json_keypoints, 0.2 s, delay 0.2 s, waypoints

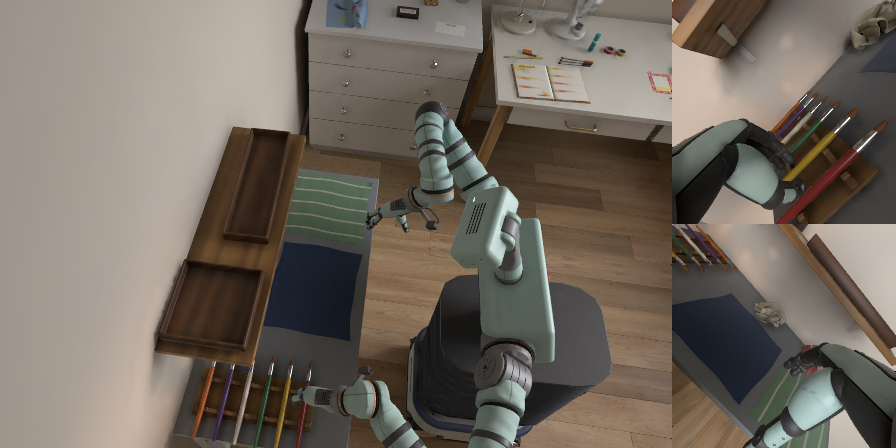R 428 -124 995, 0 0 -100, 100 0 0, 81, tips 13 -10 103, 18 89 104, 3 90 105. L 581 324 873, 26 0 -97, -97 2 -26, 20, tips 13 -24 103, 18 -55 104, 4 -59 104. Base. Camera 523 629 2111, 3 -55 -83, -99 -12 4
{"right": {"points": [428.6, -123.6, 1114.6, 378.1, -123.7, 994.7, 478.7, -123.7, 994.5], "thumb": [12.6, -10.3, 103.3], "index": [17.8, 89.0, 104.3], "middle": [3.4, 89.6, 105.3]}, "left": {"points": [550.0, 323.9, 989.2, 561.6, 324.1, 868.1, 600.1, 323.4, 878.4], "thumb": [13.3, -24.4, 103.2], "index": [17.7, -55.3, 104.3], "middle": [3.6, -58.5, 104.5]}, "base": [0.0, 0.0, 0.000]}

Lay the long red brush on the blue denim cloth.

{"right": {"points": [428.6, -123.8, 1114.5, 378.1, -123.9, 994.6, 478.7, -123.9, 994.4]}, "left": {"points": [558.0, 326.2, 963.5, 567.9, 326.0, 841.8, 611.4, 325.1, 853.7], "thumb": [12.3, -20.4, 104.2], "index": [17.7, -58.7, 105.4], "middle": [3.6, -58.5, 105.5]}}
